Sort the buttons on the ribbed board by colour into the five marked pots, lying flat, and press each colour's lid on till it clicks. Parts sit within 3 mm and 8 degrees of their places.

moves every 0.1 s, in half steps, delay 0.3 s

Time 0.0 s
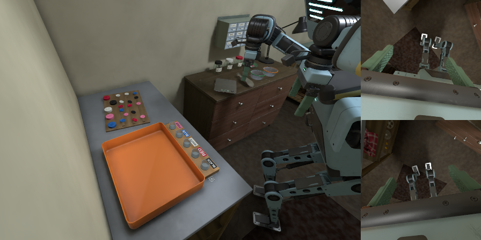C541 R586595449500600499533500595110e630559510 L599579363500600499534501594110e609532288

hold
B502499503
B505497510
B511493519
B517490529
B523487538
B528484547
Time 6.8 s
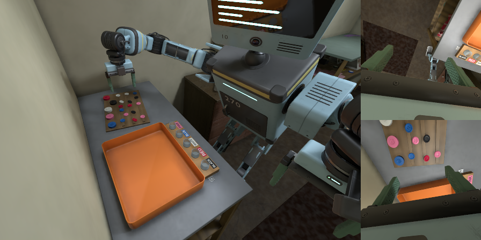C541 R435609430500600500587500549075e469573497 L564586287500600499439501579110e639544298

R475600486
R477600486
R481592487
R487576493
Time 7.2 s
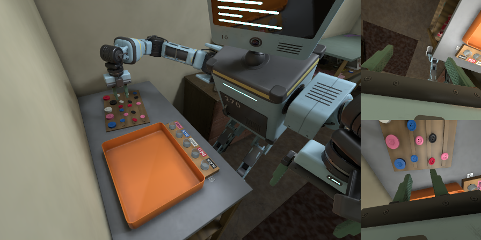C541 R430625428500600500587500549038e468578495 L564586287500600499439501579110e639544298

R493560496
R496540499
R498524500
R500512498
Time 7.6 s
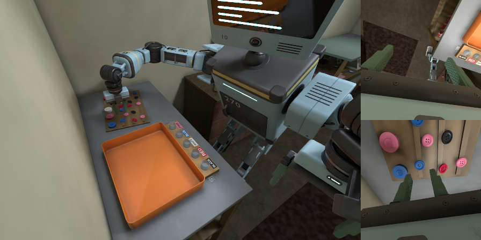C541 R427644426500600500587500549038e466584492 L564586287500600499439501579110e639544298

R500504500
hold
hold
hold
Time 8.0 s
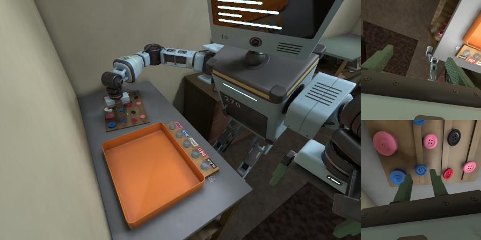C541 R426649425500600500587500549038e466585492 L564586287500600499439501579110e639544298

hold
R500514500e499494496
R500528500e499500496
R500530500e500508500
R501526502
R500512500
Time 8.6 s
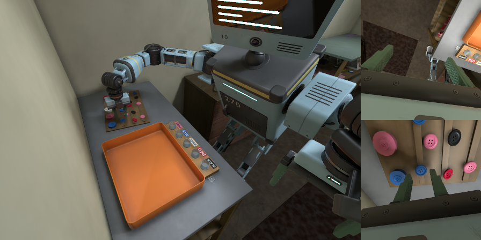C541 R426651425500600500587500549038e466585491 L564586287500600499439501579110e639543298

R500504500
hold
R500500500500500500485
R500500500
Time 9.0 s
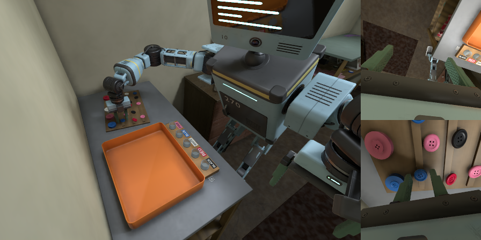C541 R426654426500600500587500549038e466587491 L564586287500600499439501579110e639544298

hold
hold
hold
R500500500500500500495
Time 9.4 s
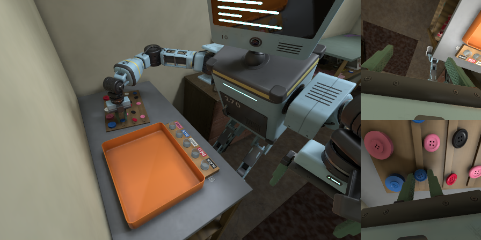C541 R426655426500600500587500549027e466587491 L564586287500600499439501579110e639544298

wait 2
R502488500
R505472497
R521450491
R543434484
R568438476
R586452468
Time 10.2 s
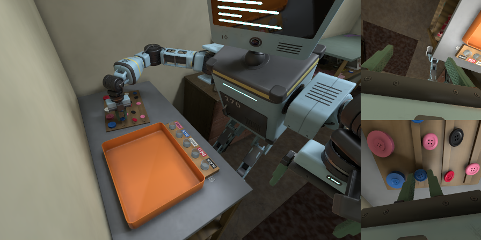C541 R428649425500600500587500549027e466585492 L564586287501600499439501579110e639544298

R598466462
R602478461e497482489
R602490461
R605494460
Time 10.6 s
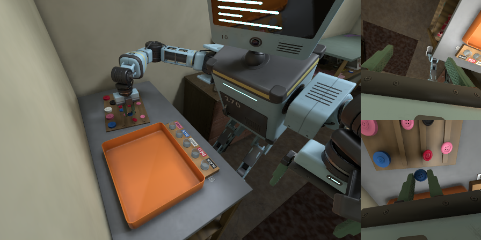C541 R449637417499600500587501549027e467581493 L564586287500600499439501579110e639544298

R605498460
R605500460
R605504460
R604504462e489486437
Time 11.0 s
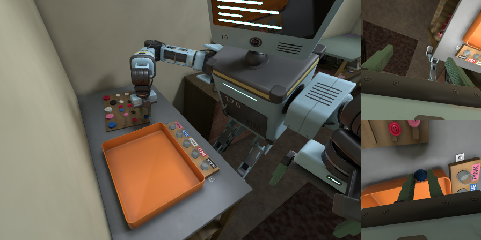C541 R471636409500600500587500549027e466579488 L564586287501600499439501579110e639544298

R598506462
R591508465498500500500
R577514472
R557516479
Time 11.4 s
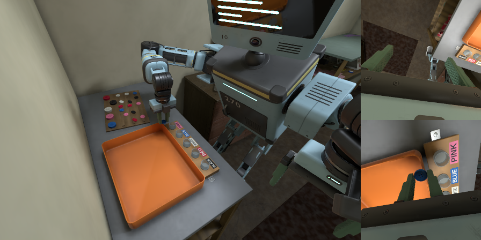C541 R491637402500600500587500549027e463577475 L564586287500600499439501579110e639544298

R536516486 L500500500
R518514492
R507508498
hold
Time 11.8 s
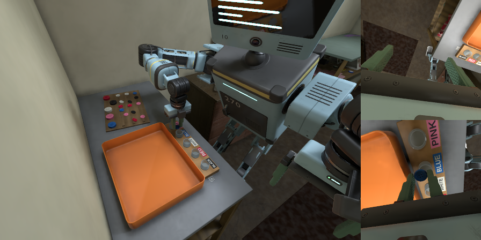C541 R504640397500600500587500549027e463578463 L564586287501600499439501579110e639544298

R500500500
hold
R500502500
R502512500
R503522503
R501524502
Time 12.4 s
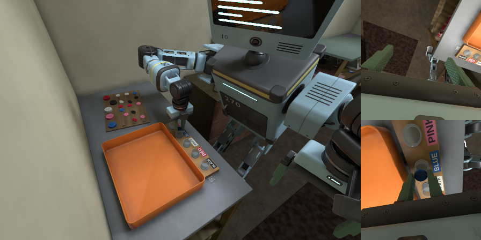C541 R505641397500600500587500549027e463579462 L564586287500600499439501579110e639544298

R500520500500500500510
R500512500
hold
R500500500
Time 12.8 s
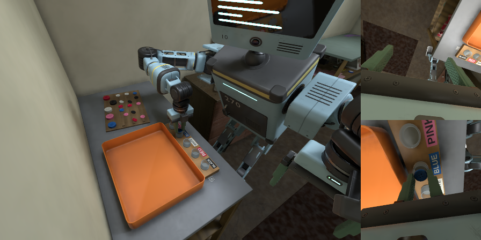C541 R505646398500600500587500549036e463581462 L564586287500600499439501579110e639544298

hold
hold
R498488501500500500497
R492476506500500500497e501482511
R473466518e502478533
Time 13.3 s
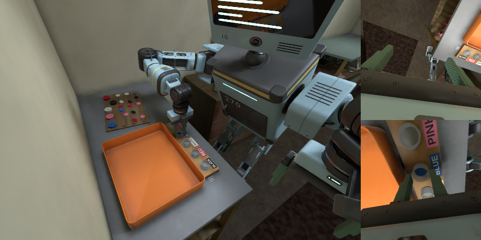C541 R505646398500600500587500549037e463582462 L564586287500600499439501579110e639544298

R453462534e501478562
R434468550
R422478559
R415484559
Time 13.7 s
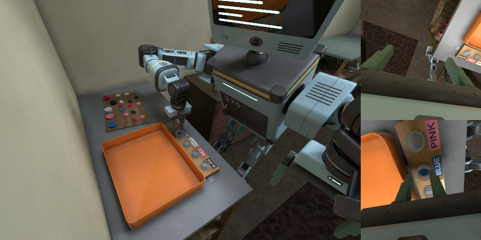C541 R500640401500600500587500549034e463578470 L564586287500600499439501579110e639544298

R415494561
R415500561e523506580
R415502561
R415508561
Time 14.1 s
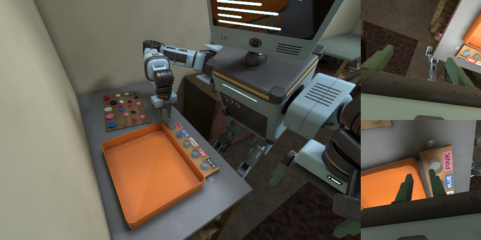C541 R482636414500600499587500549034e466579490 L564586287500600499439501579110e639545298

R417516562502500500500
R423524553
R435532546
R453540534
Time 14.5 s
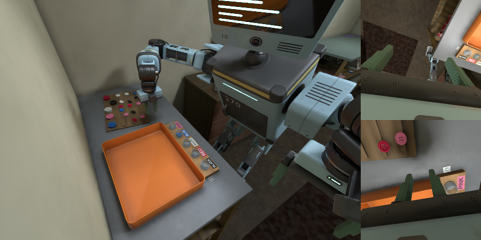C541 R461638428500600500587500549034e472582504 L564586287500600499439501579110e639544298

R470542521
R485532511
R495520503
R498510500
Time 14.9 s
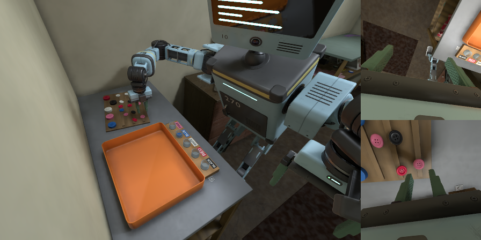C541 R452647435500600500587500549034e474585509 L564586287500600499439501579110e639544298

hold
hold
hold
R504514501
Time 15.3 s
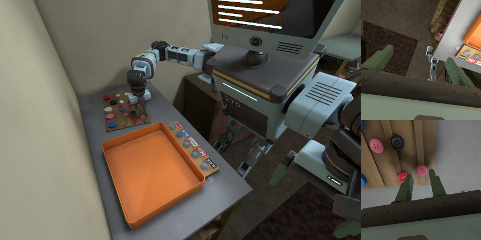C541 R452649435500600500587500549034e474586509 L564586287500600499439501579110e639544298

R504528501e499500498
R504532501
R500524500
hold
R500504500
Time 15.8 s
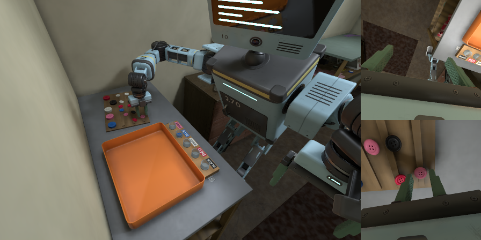C541 R452654435500600500587500549034e474586509 L564586287500600499439501579110e639544298

hold
R500500500500500500488
hold
hold
hold
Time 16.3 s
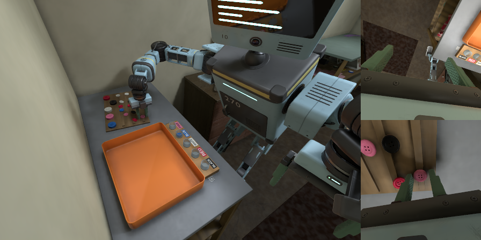C541 R452655435500600500587500549034e474586509 L564586287500600499439501579110e639544298

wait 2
R502488500
R504474499
R512452495
R524436487
